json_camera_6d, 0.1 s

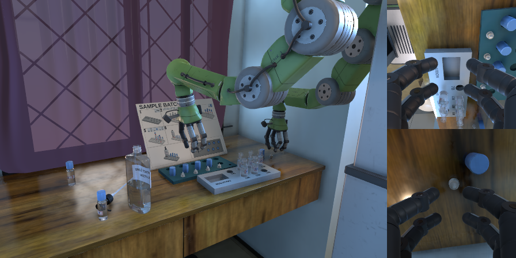R 395 89 1264, -1 97 25, -39 -24 89, 27, tips 18 -22 146, 18 21 147, -18 22 146, -18 -22 146. L 3 57 919, 17 93 33, -43 -23 87, 34, tips 18 25 147, 18 -25 147, -18 -25 146, -18 25 146. Base. Camera 1206, 1 -97 -25
{"right": {"position": [0.395, 0.089, 1.264], "rotation": [-0.919, 0.086, -0.385, -0.394, -0.237, 0.888], "gripper": 0.027, "thumb": [0.018, -0.022, 0.146], "index": [0.018, 0.021, 0.147], "middle": [-0.018, 0.022, 0.146], "ring": [-0.018, -0.022, 0.146]}, "left": {"position": [0.003, 0.057, 0.919], "rotation": [-0.884, 0.296, -0.363, -0.434, -0.229, 0.871], "gripper": 0.034, "thumb": [0.018, 0.025, 0.147], "index": [0.018, -0.025, 0.147], "middle": [-0.018, -0.025, 0.146], "ring": [-0.018, 0.025, 0.146]}, "base": [0.000, 0.000, 0.000]}

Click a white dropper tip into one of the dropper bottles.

{"right": {"position": [0.394, 0.090, 1.265], "rotation": [-0.918, 0.092, -0.386, -0.397, -0.239, 0.886], "gripper": 0.027, "thumb": [0.018, -0.021, 0.146], "index": [0.018, 0.022, 0.146], "middle": [-0.018, 0.021, 0.146], "ring": [-0.018, -0.021, 0.146]}, "left": {"position": [0.003, 0.057, 0.919], "rotation": [-0.883, 0.296, -0.363, -0.435, -0.229, 0.871], "gripper": 0.033, "thumb": [0.018, 0.025, 0.146], "index": [0.018, -0.025, 0.146], "middle": [-0.018, -0.025, 0.147], "ring": [-0.018, 0.024, 0.146]}, "base": [0.000, 0.000, 0.000]}
